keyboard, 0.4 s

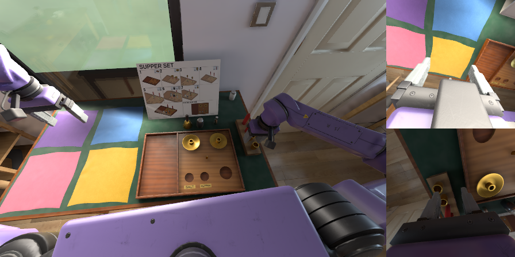R 262 510 262, -1 100 1, -100 -2 0, 49. L -437 364 264, 0 100 0, 99 0 14, 94. Base. Head -8 58. Camera 630, 0 85 53, 100 0 0

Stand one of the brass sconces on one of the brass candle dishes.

R> d17 f24
